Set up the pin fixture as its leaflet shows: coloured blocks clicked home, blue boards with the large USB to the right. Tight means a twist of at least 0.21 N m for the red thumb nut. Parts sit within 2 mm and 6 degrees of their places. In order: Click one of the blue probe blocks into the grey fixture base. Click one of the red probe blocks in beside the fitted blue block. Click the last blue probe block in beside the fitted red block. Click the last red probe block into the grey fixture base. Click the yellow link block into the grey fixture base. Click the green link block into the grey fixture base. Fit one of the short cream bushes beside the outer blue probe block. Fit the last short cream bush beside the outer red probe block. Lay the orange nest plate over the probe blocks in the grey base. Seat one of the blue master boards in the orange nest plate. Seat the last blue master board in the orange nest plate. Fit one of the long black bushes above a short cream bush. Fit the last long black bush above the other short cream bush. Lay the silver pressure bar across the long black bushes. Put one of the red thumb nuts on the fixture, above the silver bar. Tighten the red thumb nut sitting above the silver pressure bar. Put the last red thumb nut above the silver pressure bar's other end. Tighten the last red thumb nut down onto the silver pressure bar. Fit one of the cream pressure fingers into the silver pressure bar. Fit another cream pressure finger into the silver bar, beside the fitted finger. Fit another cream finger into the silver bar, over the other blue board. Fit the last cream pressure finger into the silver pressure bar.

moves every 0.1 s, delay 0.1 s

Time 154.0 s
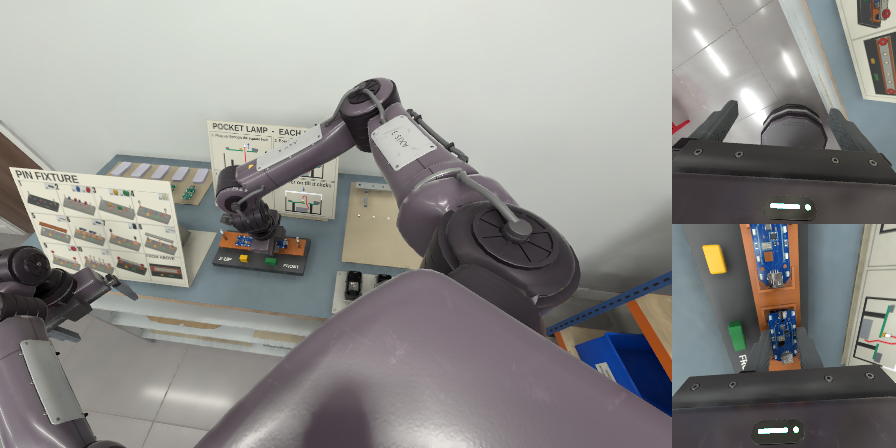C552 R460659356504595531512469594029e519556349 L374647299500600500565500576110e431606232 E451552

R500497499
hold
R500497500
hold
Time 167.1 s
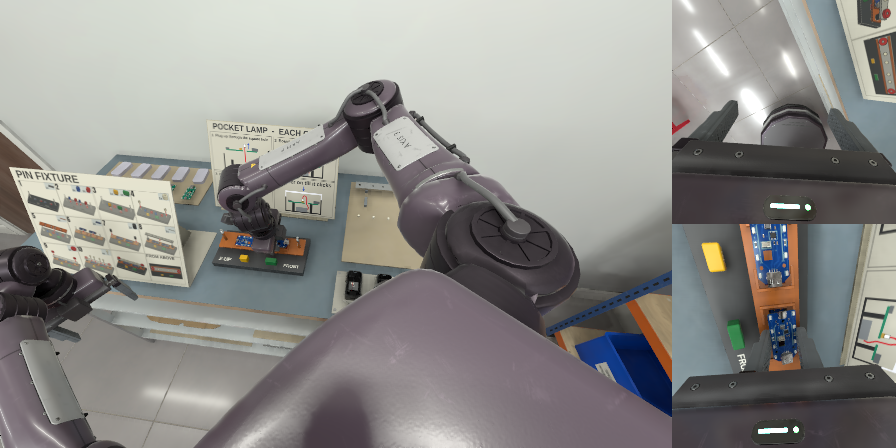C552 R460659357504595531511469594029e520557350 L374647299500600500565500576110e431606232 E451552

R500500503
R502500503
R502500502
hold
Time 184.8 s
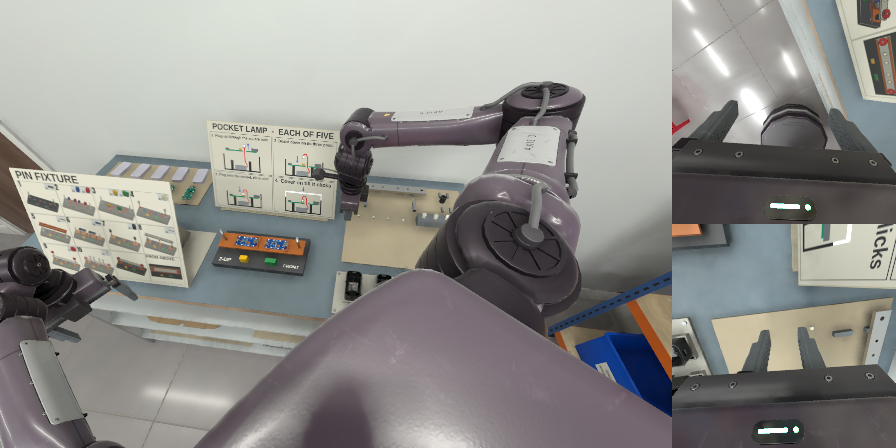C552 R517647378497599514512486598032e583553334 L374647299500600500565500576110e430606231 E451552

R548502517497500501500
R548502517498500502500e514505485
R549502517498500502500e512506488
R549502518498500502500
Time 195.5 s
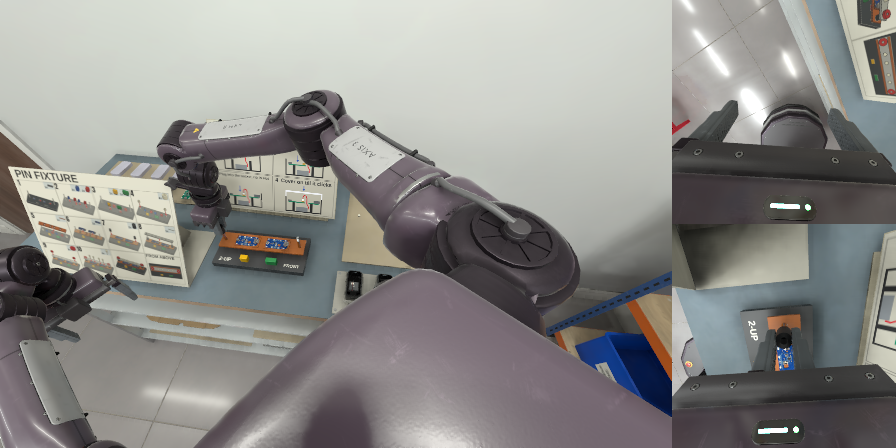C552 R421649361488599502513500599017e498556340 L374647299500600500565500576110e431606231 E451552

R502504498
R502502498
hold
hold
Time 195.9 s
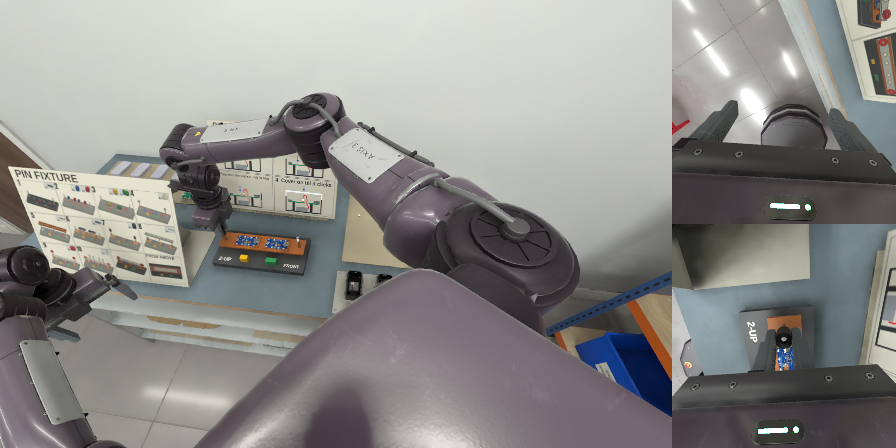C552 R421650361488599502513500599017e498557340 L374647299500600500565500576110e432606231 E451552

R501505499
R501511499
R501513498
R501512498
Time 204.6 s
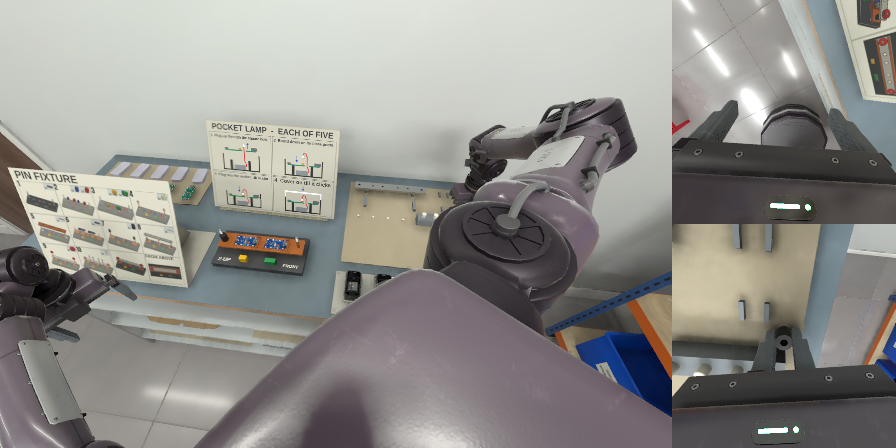C552 R606667389500600500600500505018e589553328 L373647299500600500565500576110e430606231 E451552

R500489498
R498480498
R492473496
R484470493500499501500
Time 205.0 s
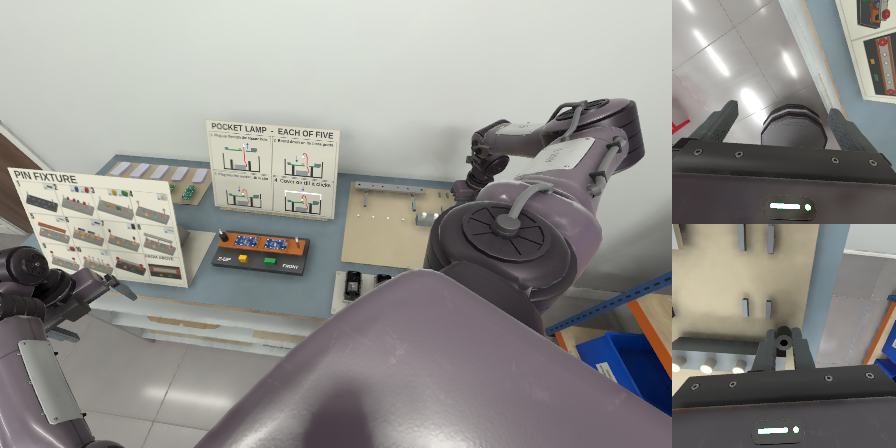C552 R606661389501600500600499505018e593552324 L373647299500600500565500576110e430606231 E451552

R470472490500496501500
R459477487500492500500
R453483485500489500500
R450488485499487500500
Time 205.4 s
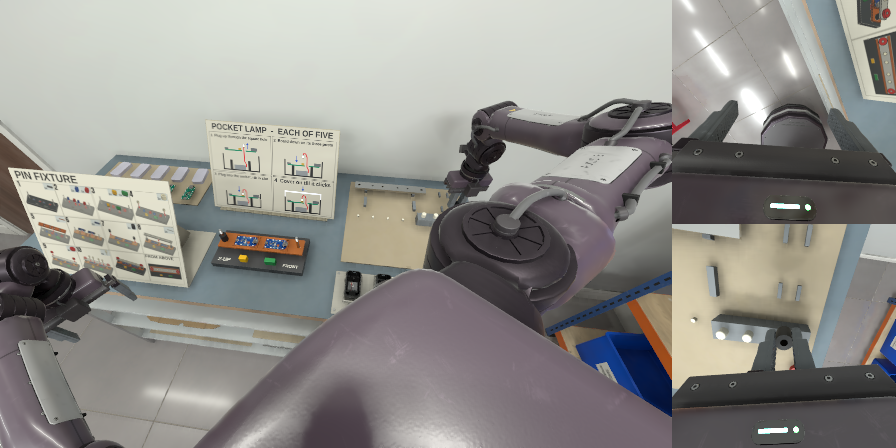C552 R591650385500600501599500513018e598549317 L373647299500600500565500576110e430605232 E451552

R449492485499485500500
R450493485500484500500
R450493485500483501500
R450492484500482501500
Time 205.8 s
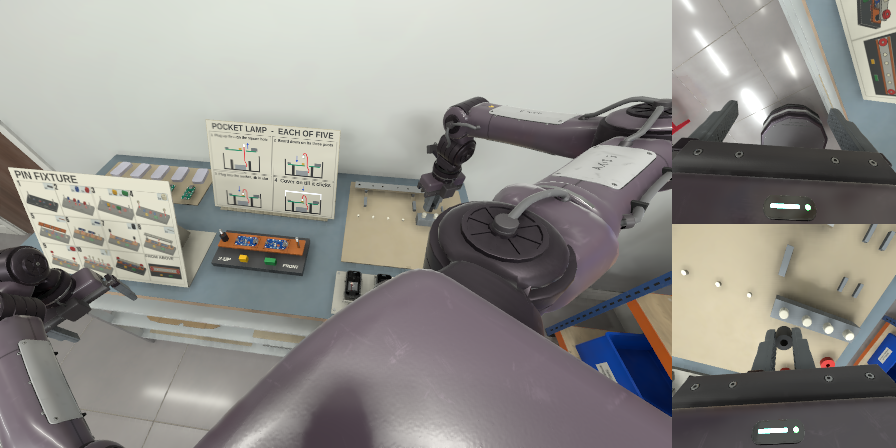C552 R572647380501600500594499533018e598548317 L373647299500600500565500576110e430605232 E451552

R450492484500481500500
R450493484500480500500
R450493484499480500500
R450492485500480500500
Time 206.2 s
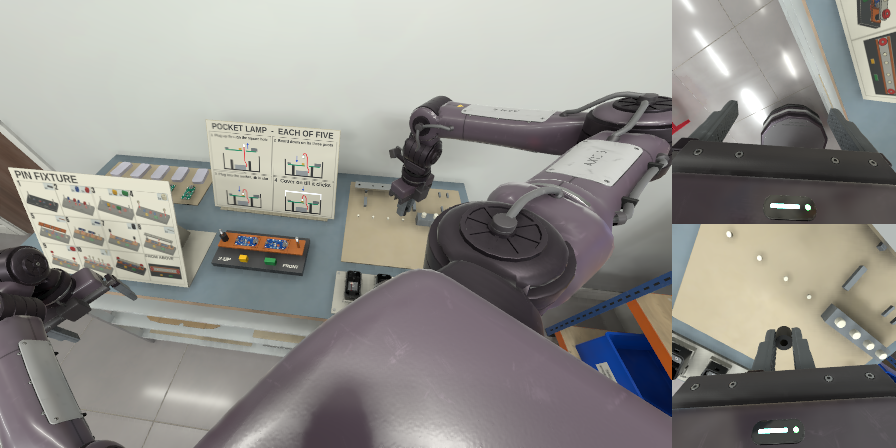C552 R547644373500600500579500562018e594549324 L374647299500600500565500576110e430606232 E451552

R450493485500480500500
R450493484500480500500
R450492485500480501500
R450492484499481501500
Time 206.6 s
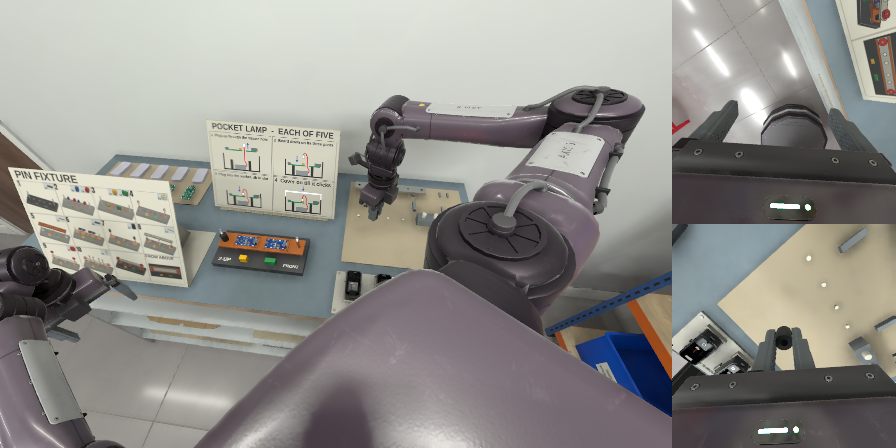C552 R525641367500600500556499583018e585551333 L374647299500600500565500576110e430606231 E451552

R450493484500482500500
R450493485500483500500e463503525
R450492485500484500500e460500524
R450493485500486500500e456501521
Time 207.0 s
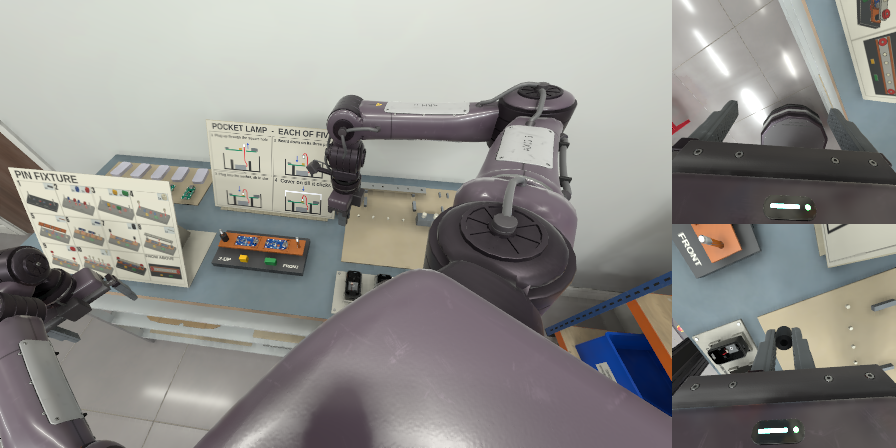C552 R506639361500600500535500594018e574554341 L374647299500600500565500576110e430606231 E451552

R451495484500488500500e454498519
R453497485500490501500e453490515 Le498498501
R460502488500493501500e458487511 Le498498501
R470508490500496500500e464489507
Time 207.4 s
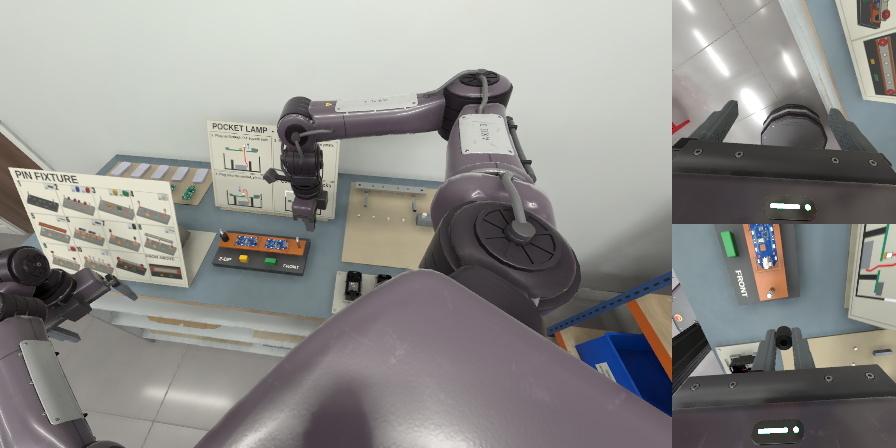C552 R484637355500600500516500599018e555551349 L374647299500600500565500576110e431606231 E451552

R484513494e478496504
R495514497
R500509498
hold
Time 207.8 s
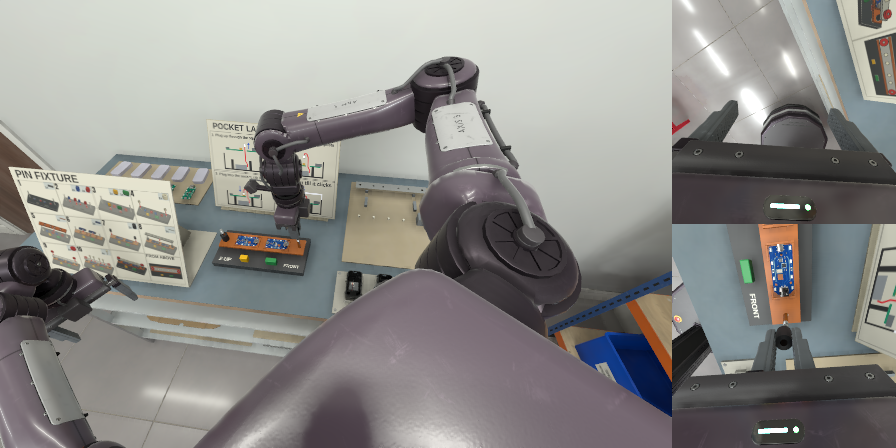C552 R476643353500600499513500599018e545549351 L374647299500600500565500576110e431606231 E451552

hold
hold
hold
R501499499
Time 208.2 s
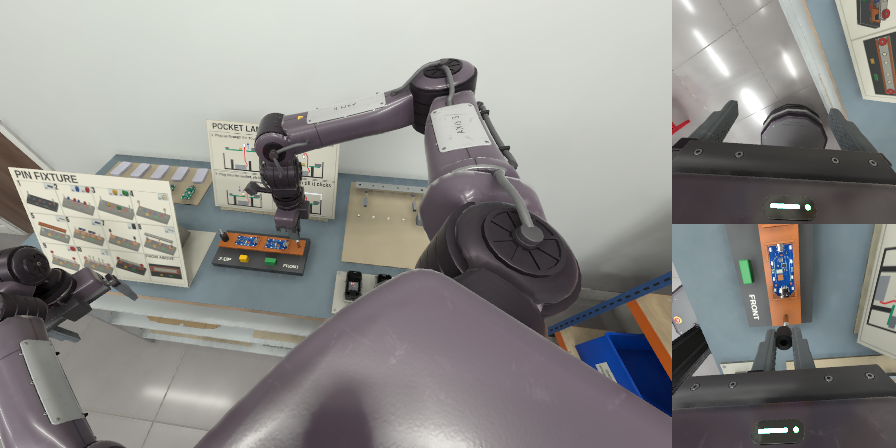C552 R476643353500600500513500599018e545549351 L374647299500600500565500576110e431606231 E451552

hold
hold
hold
R500500499
R500502499
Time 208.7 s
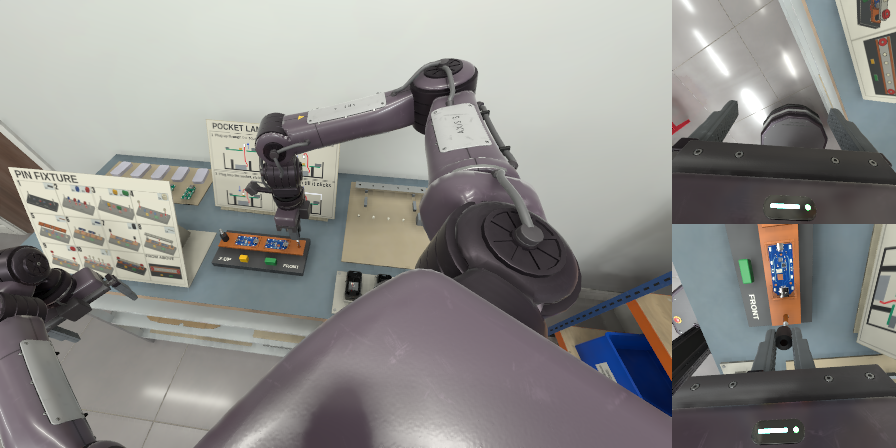C552 R476643353500600500513500599018e545549351 L374647299500600500565500576110e431606231 E451552

R501503499
R501504499
R500505499
R500505499
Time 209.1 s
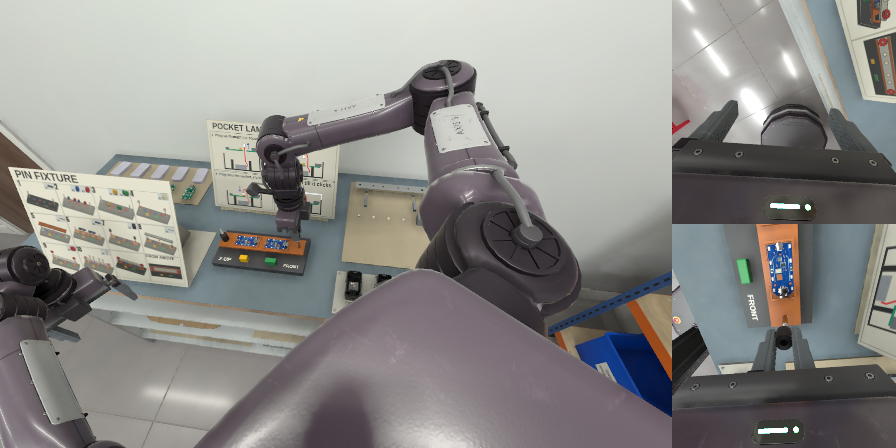C552 R476645353500600500513500599018e545550351 L374647299500600500565500576110e431606231 E451552

R500505499501500500500
R501505498
R501504498
R500504498
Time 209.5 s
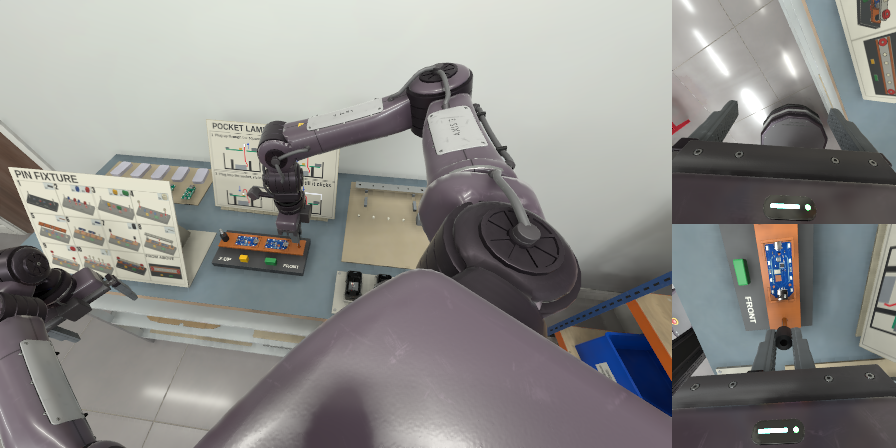C552 R476647353500600500513500599018e545551351 L374647299500600500565500576110e431606231 E451552

R500505498
R500505498
R500504498
R500502498
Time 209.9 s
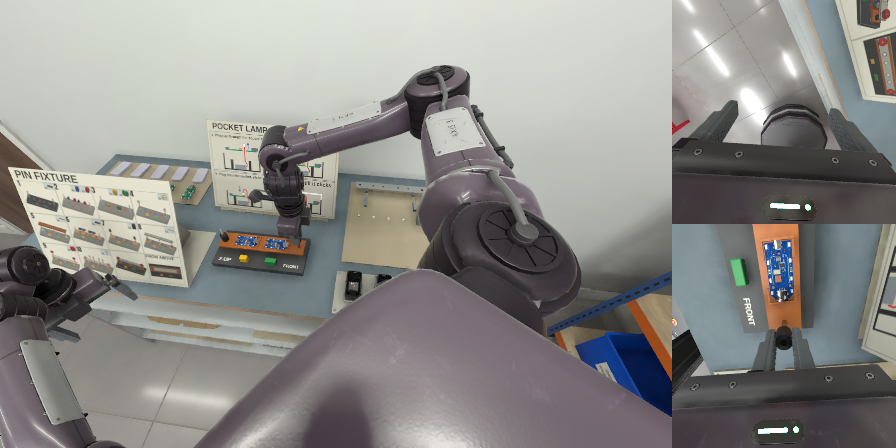C552 R476650353500600500513500599018e544552351 L374647299500600500565500576110e431606231 E451552

hold
R500499499
hold
hold
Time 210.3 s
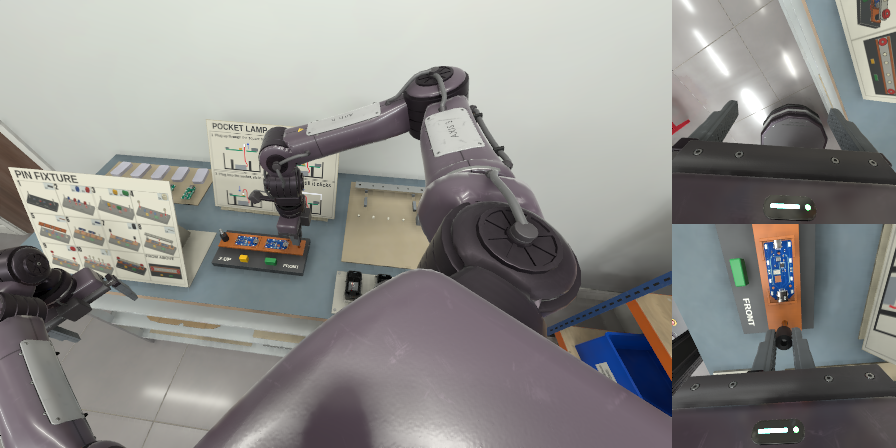C552 R476650353500600500513500599018e544552351 L374647299500600500565500576110e431606231 E451552

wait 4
R500499498
R500498498
R501498498
R501498499
hold
R500500499
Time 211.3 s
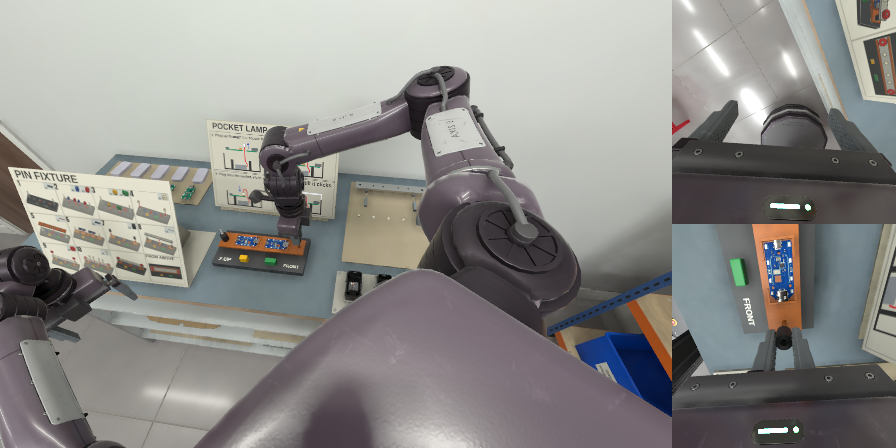C552 R476650353500600500513500599018e544552351 L374647299500600500565500576110e431606231 E451552

R500502499
R500503498
R500502498
hold
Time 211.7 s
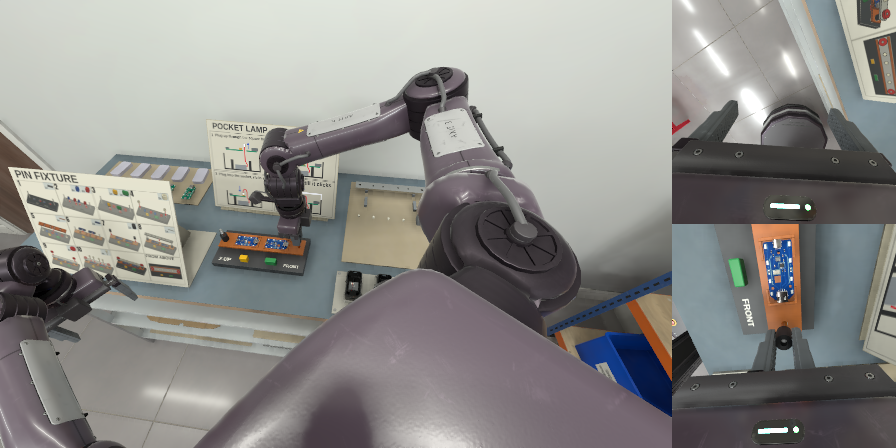C552 R476651353500600500513500599018e544552351 L374647299500600500565500576110e431606231 E451552

hold
hold
R501504499
R501510499
R500512498
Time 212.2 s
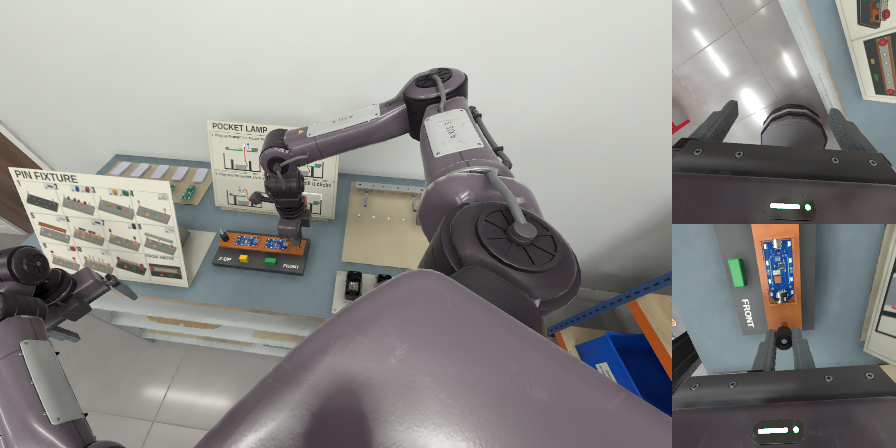C552 R476653354500600500513500599018e543553351 L374647299500600500565500576110e431606231 E451552

R500512498
R501509499
R501506499
hold
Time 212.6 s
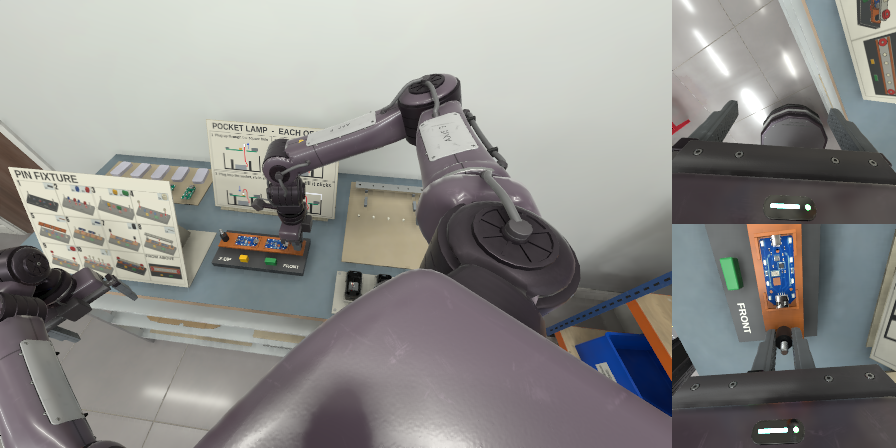C552 R476657353500600500513500599018e542555351 L374647299500600500565500576110e431606231 E451552

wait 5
R501499499
hold
hold
R501500499500500500510
hold
hold
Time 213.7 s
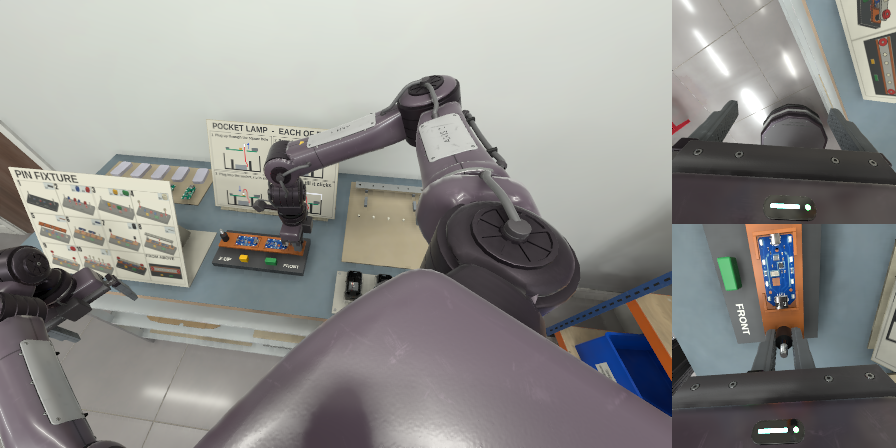C552 R476658354500600500513500599018e543555351 L374647299500600500565500576110e431606231 E451552

hold
hold
hold
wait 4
R500489498
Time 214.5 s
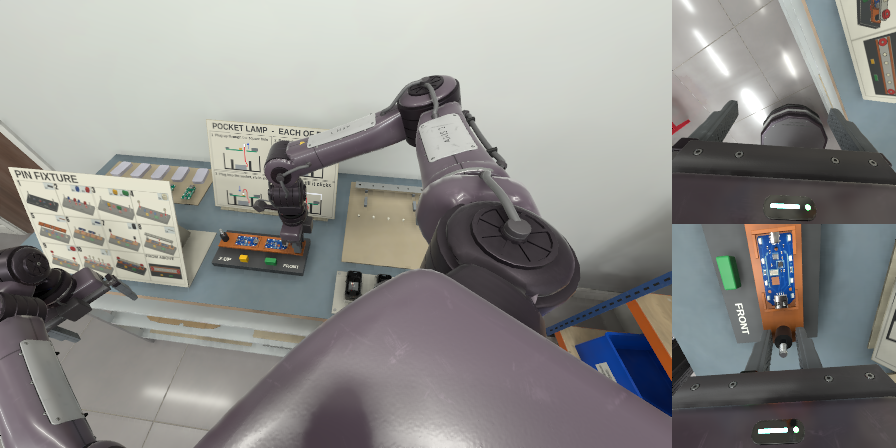C552 R476658354500600500513500599028e542555351 L374647299500600500565500576110e431606231 E451552

R501479499
R505471502
R511468508500500500514
R522473518
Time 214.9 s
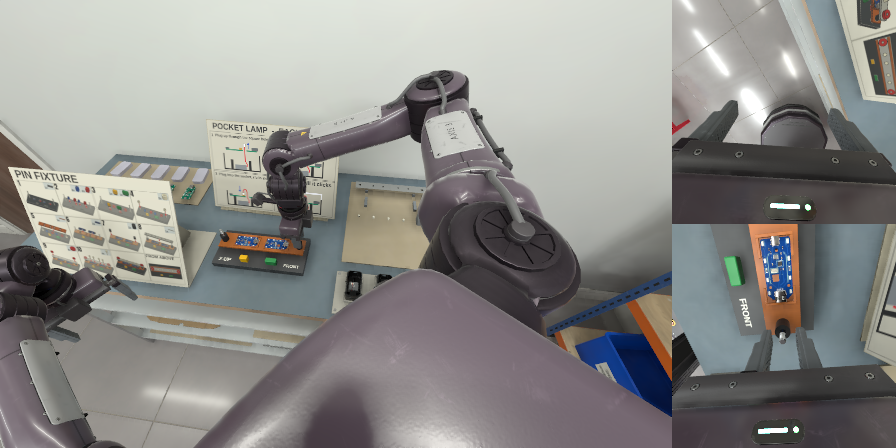C552 R478649355500600500513500599028e548552350 L374647299500600500565500576110e431606231 E451552

R533483528e527493494
R539494532e526496493
R539501533
R539505533
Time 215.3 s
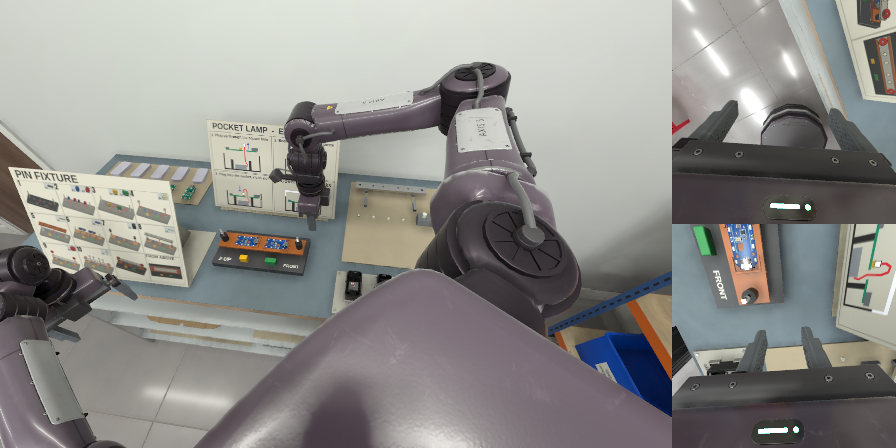C552 R490643366500600500513500599042e558550348 L374647299500600500565500576110e431606231 E451552

R539506534
R539506534
R540506533
R540506533
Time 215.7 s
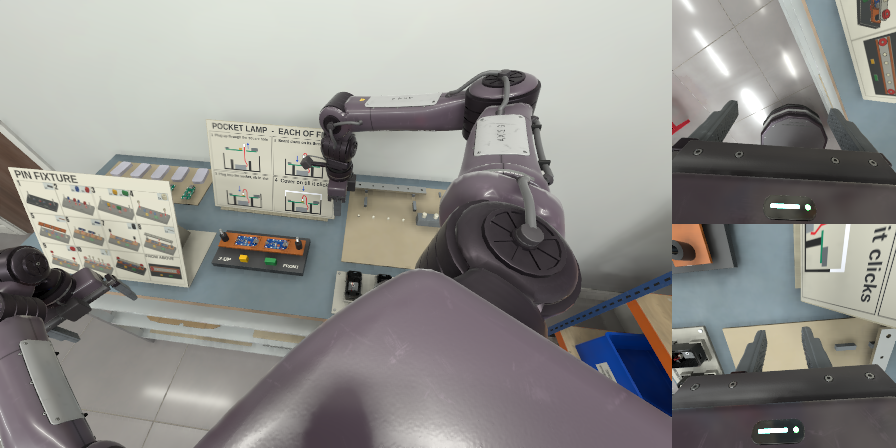C552 R507646381500600500513500599042e567551345 L374647299500600500565500576110e431606231 E451552

R539505534
R539505534
R539506533e494499504
R539506533
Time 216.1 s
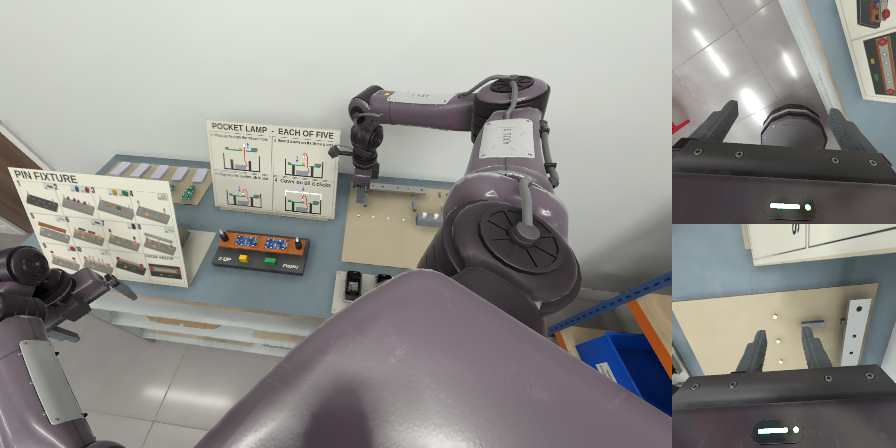C552 R524649396500600500513500599042e569552343 L374647299500600500565500576110e430606231 E451552

R539505534
R539508532
R536510531
R531512526
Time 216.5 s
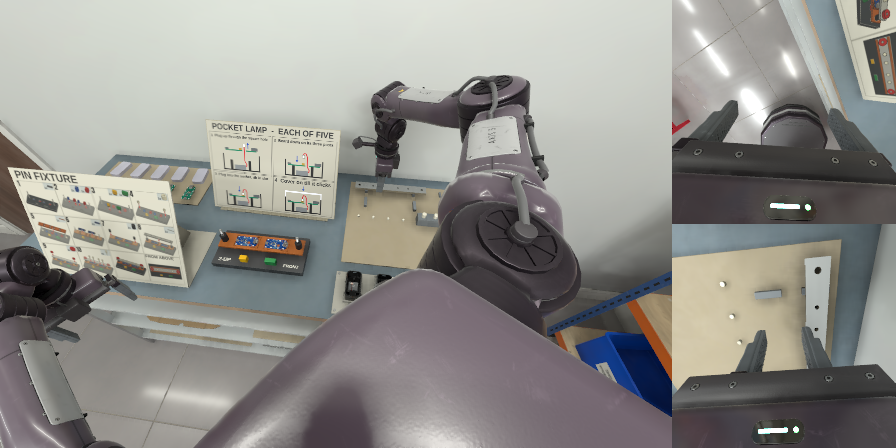C552 R544653413499600499513501599042e560555347 L374647299500600500565500576110e430606231 E451552

R524514519
R514514510
R506513503
R502508499
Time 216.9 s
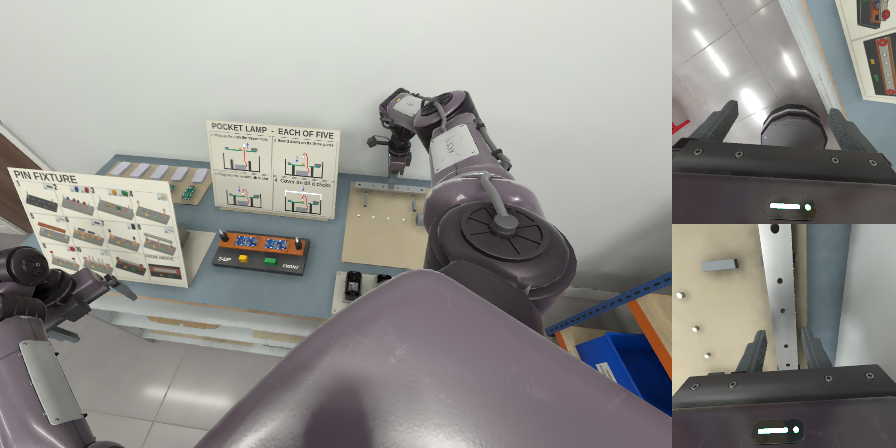C552 R552660421500600500513500599042e548563349 L374647298500600500565500576110e431606231 E451552

hold
hold
hold
hold
hold
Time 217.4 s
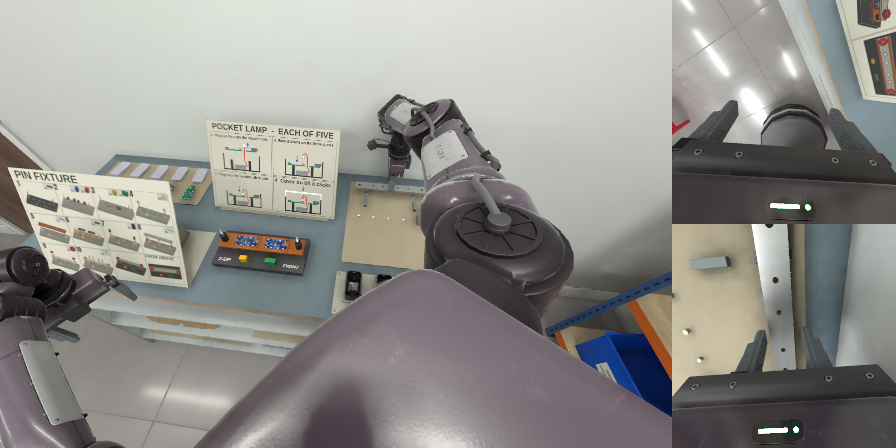C552 R553661421500600500513500599042e548564349 L374647299500600500565500576110e431606231 E451552

R500498496
R499497495
hold
R500498496
hold
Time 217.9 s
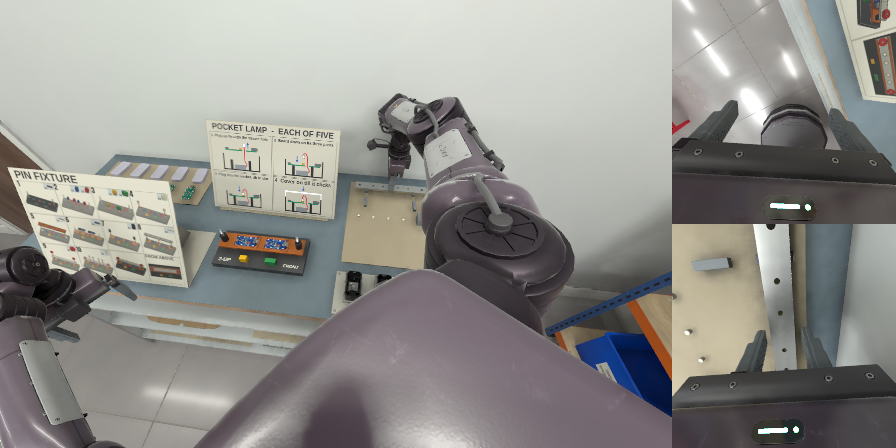C552 R552661421500600500513500599042e549563349 L374647299500600500565500576110e431606231 E451552

hold
R500504496
R500509495
R500511496
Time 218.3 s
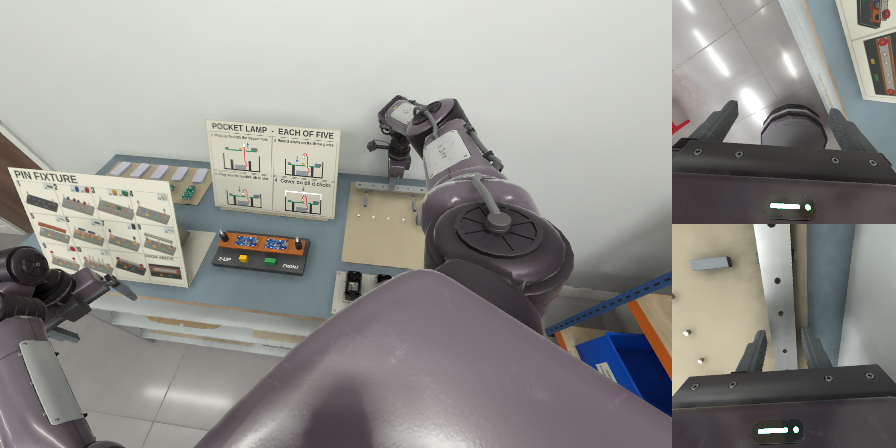C552 R552663421500600500513500599042e549564349 L374647299500600500565500576110e431606231 E451552

R500509496e492509499
R500505496500499500500e495505500
Re496503500
hold
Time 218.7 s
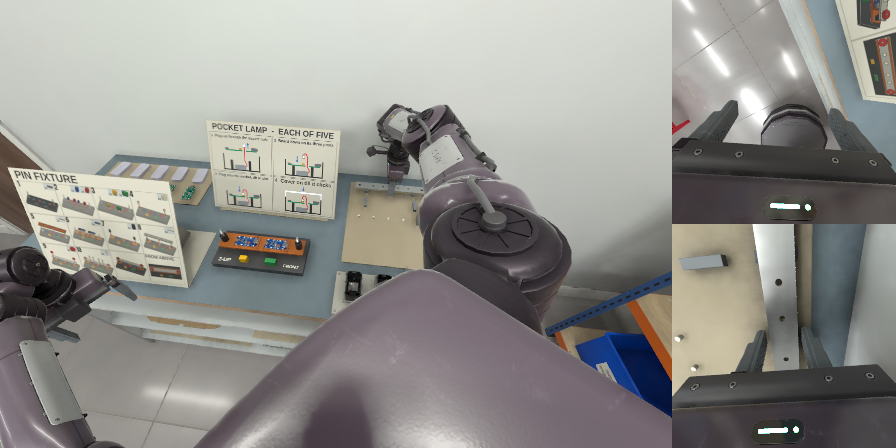C552 R553667420500600500512500599042e547566348 L374647298500600500565500576110e431606231 E451552

R500498497500500500460
R500498497500500500460
R500498497501500500460
hold
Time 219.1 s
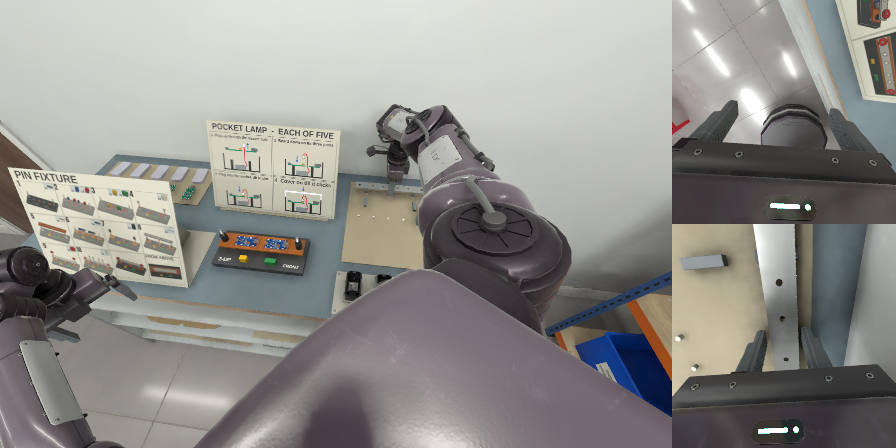C552 R552667420500600500512500599042e547567348 L374647299500600500565500576110e431606231 E451552

hold
R500498497500500500465
hold
hold
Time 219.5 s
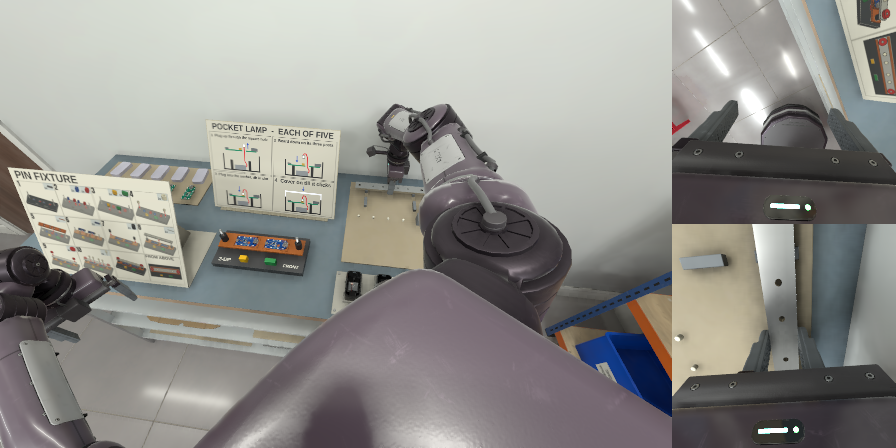C552 R552667420500600500512500599031e548566348 L374647299500600500565500576110e431606231 E451552

hold
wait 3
R500489495
R500481491500501500500
R499478479
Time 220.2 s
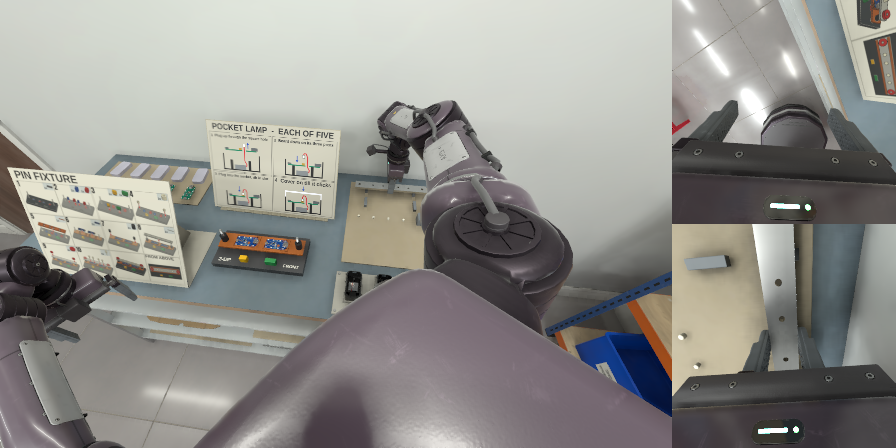C552 R553663419500600500512500599031e552562348 L374647298500600500565500576110e431606231 E451552

R497479467
R495479457
R493481451
R491484448
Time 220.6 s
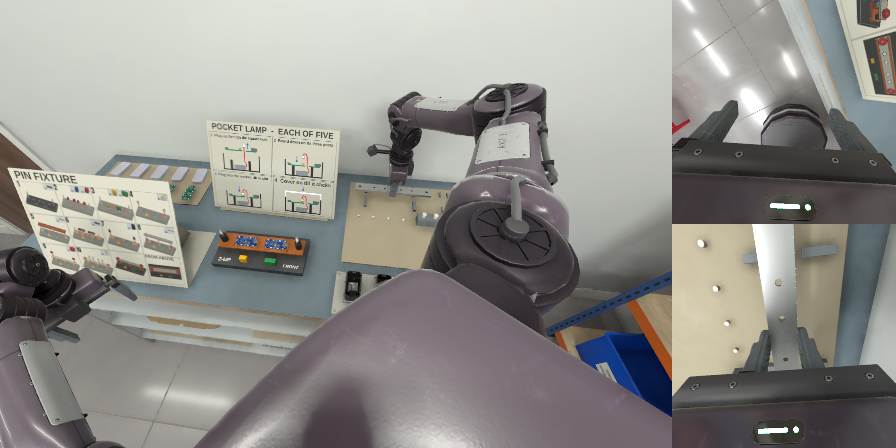C552 R550655403500600501513499599031e576554339 L374647299500600500565500576110e430606231 E451552

R490487447
R485488449
R477488453
R468489459
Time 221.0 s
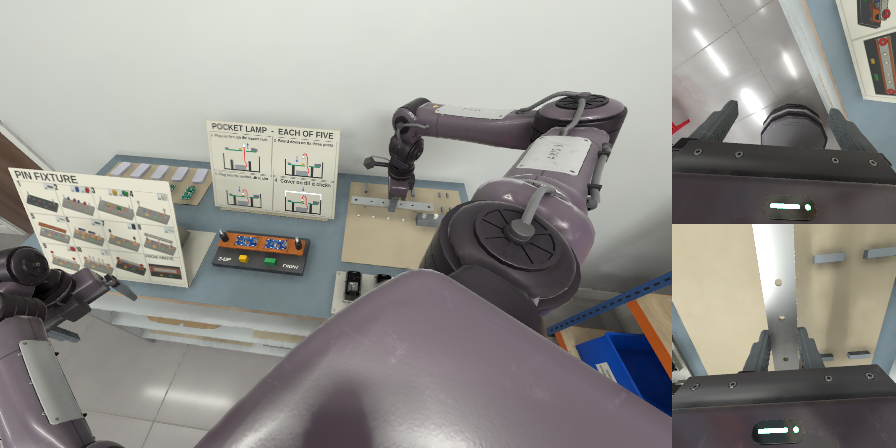C552 R545650384500600501513499599031e587553331 L374647299500600500565500576110e430606231 E451552

R461490465
R454491474
R451492481
R449493486
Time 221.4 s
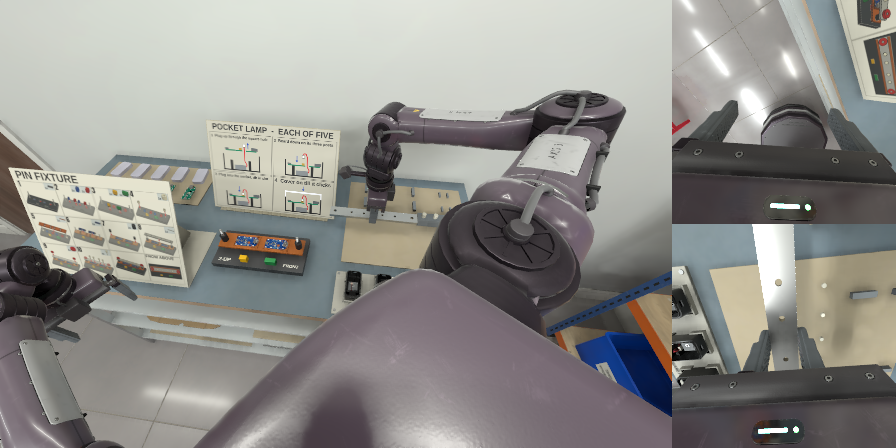C552 R524646370500600500513500599031e584553334 L374647299500600500565500576110e430606231 E451552

R449493488
R449493489
R448493489e458497523 Le497498501
R448493489
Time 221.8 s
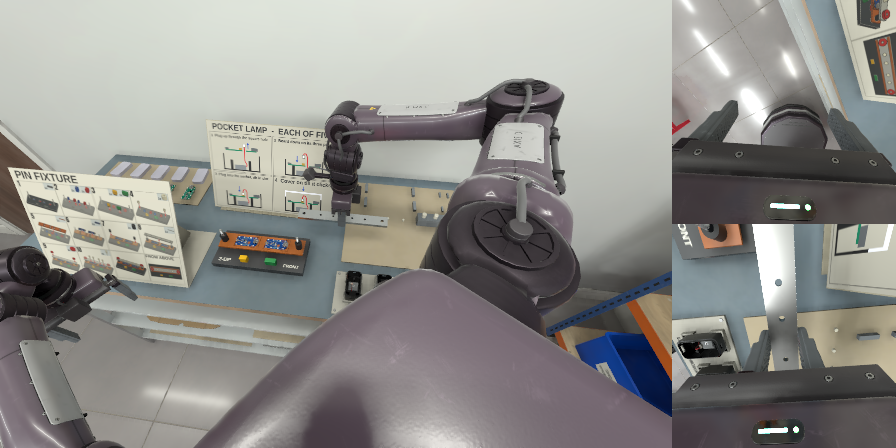C552 R505644366500600500513500599031e573553341 L374647299500600500565500576110e430606231 E451552

R448492490
R449493489500499500500
R449493489
R449493488e448490508 Le498498501
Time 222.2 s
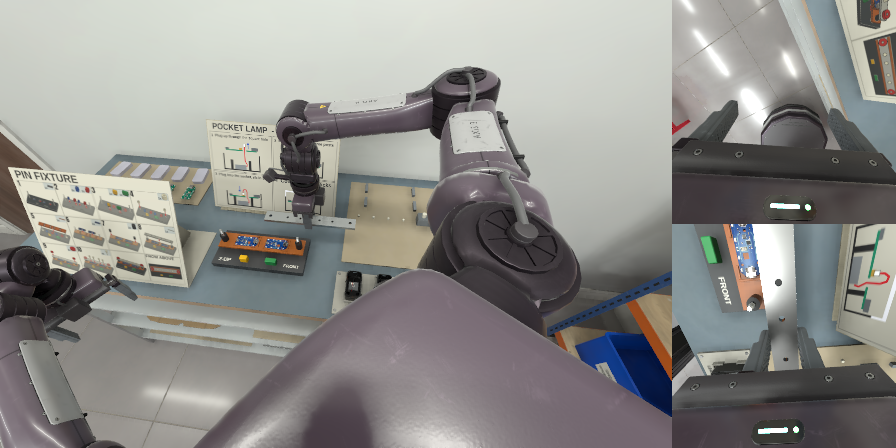C552 R479641362500600500512500599031e549552350 L374647299500600500565500576110e431606231 E451552

R448493488e444480503
R449494490e445483499
R452497491e450494496
R459503491e456502494
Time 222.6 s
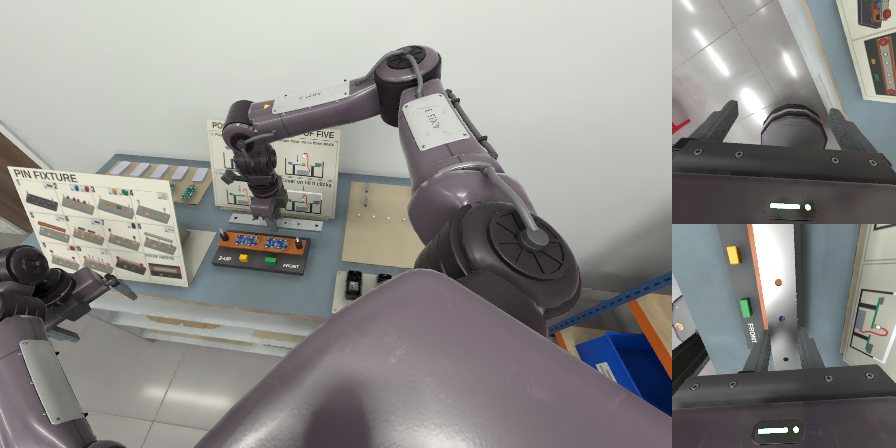C552 R459640358500600500512500599031e531546351 L374647299500600500565500576110e431606231 E451552

R469508493
R483512496
R495513498
R501508498
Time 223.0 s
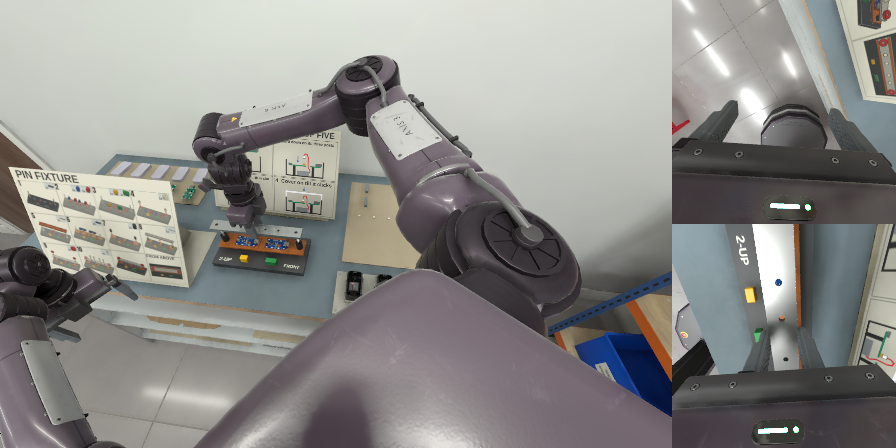C552 R448645356500600500512500599031e517549348 L374647299500600500565500576110e432606231 E451552

hold
R501499499
hold
hold
hold
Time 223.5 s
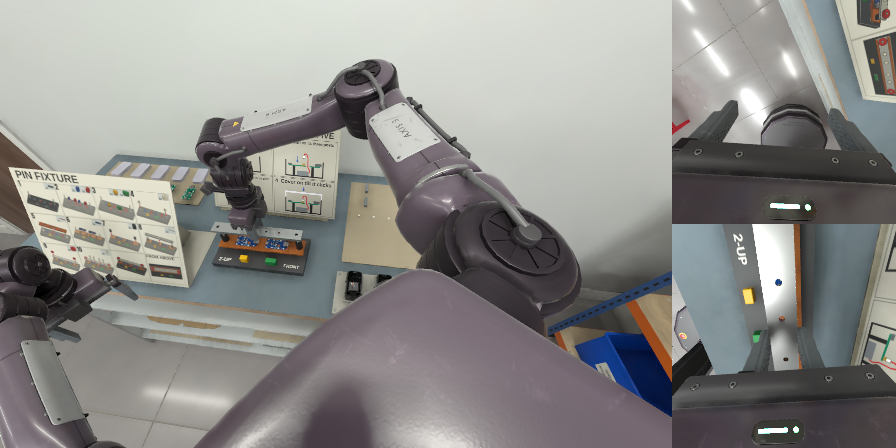C552 R448646356500600500512500599031e517549349 L374647299500600500565500576110e431606231 E451552

R501499499
hold
hold
hold
R500499499
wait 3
R501499499
R501501499
R501504499
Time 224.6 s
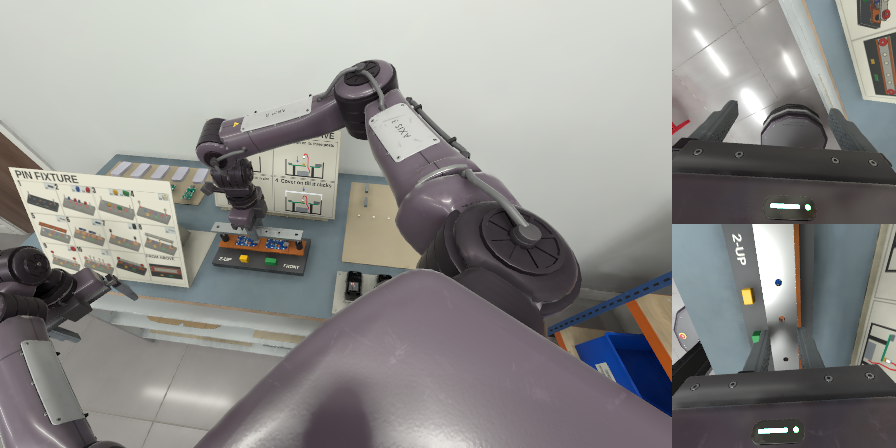C552 R448647357500600500512500599031e517549348 L374647299500600500565500576110e431606231 E451552

R500505499
R500504498
R501503498
R501504498
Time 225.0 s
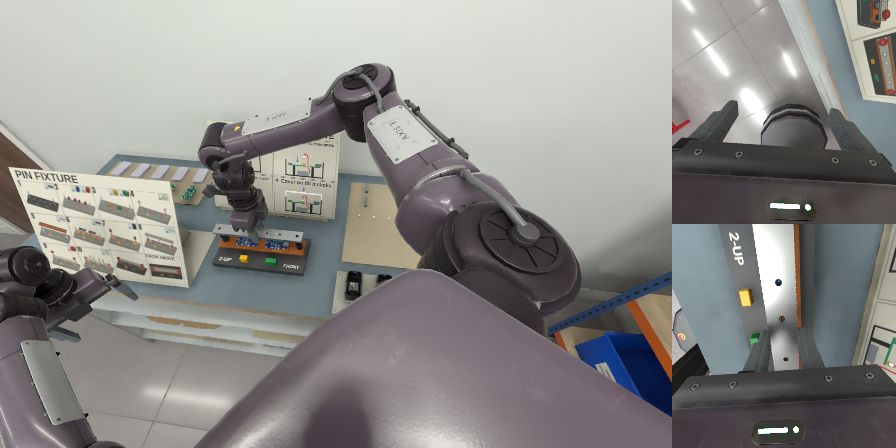C552 R448649357500600500512500599031e516550348 L374647299500600500565500576110e431606231 E451552

R501504499
R500504499
R500504498
R500504498
